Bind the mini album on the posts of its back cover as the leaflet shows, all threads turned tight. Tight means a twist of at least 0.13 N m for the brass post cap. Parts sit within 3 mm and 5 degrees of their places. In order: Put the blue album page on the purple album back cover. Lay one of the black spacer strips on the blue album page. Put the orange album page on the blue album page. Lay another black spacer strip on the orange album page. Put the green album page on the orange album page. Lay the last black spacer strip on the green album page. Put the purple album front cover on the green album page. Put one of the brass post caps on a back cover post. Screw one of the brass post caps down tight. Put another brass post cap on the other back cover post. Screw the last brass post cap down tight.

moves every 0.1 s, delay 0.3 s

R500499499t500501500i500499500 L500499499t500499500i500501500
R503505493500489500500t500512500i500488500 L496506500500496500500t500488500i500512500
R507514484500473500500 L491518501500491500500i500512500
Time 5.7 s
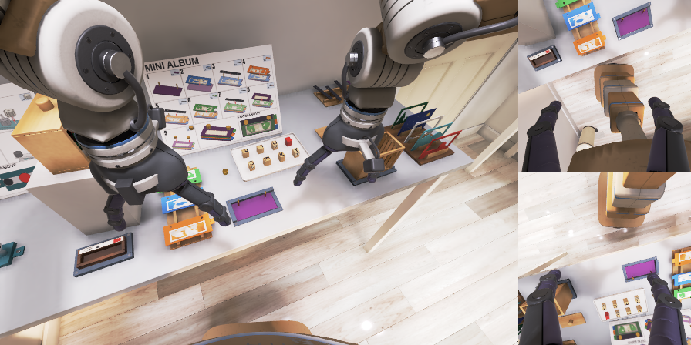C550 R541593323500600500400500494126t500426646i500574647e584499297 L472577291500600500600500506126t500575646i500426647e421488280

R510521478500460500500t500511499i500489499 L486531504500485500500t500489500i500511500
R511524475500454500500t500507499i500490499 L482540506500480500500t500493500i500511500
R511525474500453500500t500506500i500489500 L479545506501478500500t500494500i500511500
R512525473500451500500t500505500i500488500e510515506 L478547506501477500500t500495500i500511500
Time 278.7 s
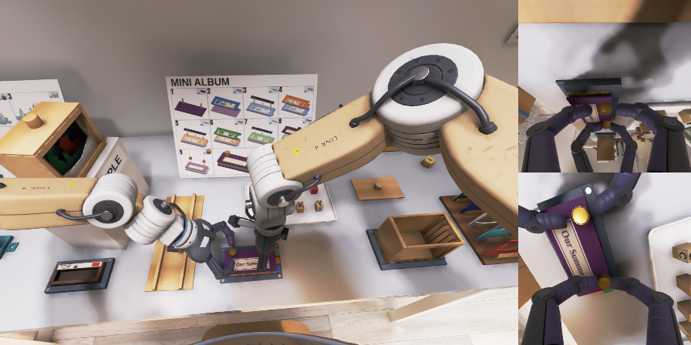C550 R509646306500600500526500597013t500484629i500514630e549539305 L488646305558582504492501600032t500525630i500476631e400564287

R501498499500554501500
R501498499500558500500
R501498499500558500500
R501499499500557500500
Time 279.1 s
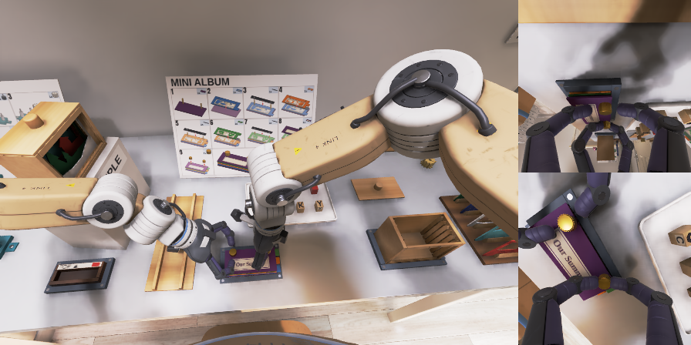C550 R509646306500600500554500584012t500485630i500514630e550541306 L488646305558582504492501600032t500525630i500476631e400564287

R501499499501558500500
R501498499500558500500
R501498499500557500500
R501499499500557500500
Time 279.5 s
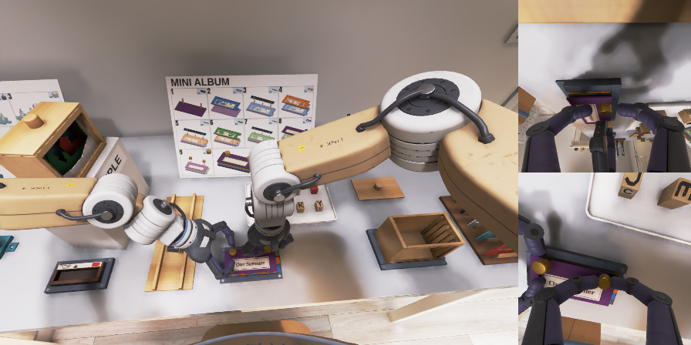C550 R509646306500600500598500519012t500485630i500513630e554547306 L488646305558582504492501600032t500525630i500476631e400564287

R501499500500557500500e501507499
R501498500500557500500e500501500
R501498499500557500500e499499500 Li500493504
R501498499500558500500e500500500
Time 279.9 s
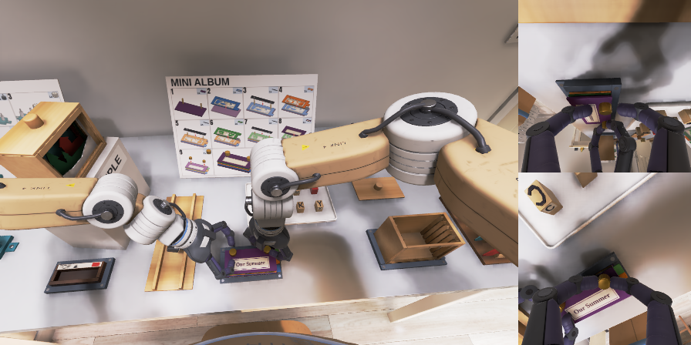C550 R509646306500600500580500440012t500485630i500513630e556553306 L488646305558582504492501600032t500525630i500476631e400565287

R501499500500558500500e499499500
R502499499500557500500e499497501 L500505498
R502498499500557500500
R502498499500558500500e500500500 Li500494505
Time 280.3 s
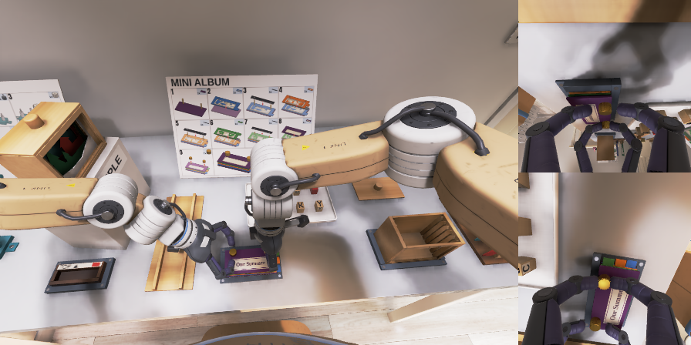C550 R509646306500600500511500401012t500485630i500513631e556554306 L488646305558582504492501600033t500525630i500476630e400565287

R502499499500558500500e499498500
R502499499500558500500e499498500
R502499499500558500500e501501500
R502499499500556500500e500501500
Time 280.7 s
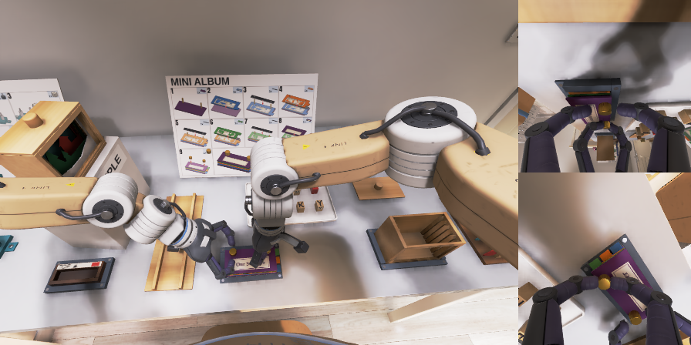C550 R509646306500600500436500423012t500485630i500514631e557553306 L488646305558582504492501600033t500525630i500475630e400564287

R502499499500556500500e500500500
R502498499500557500500e501500500
R502499499500557500500e500499500
R502499499500553500500 Li500494506
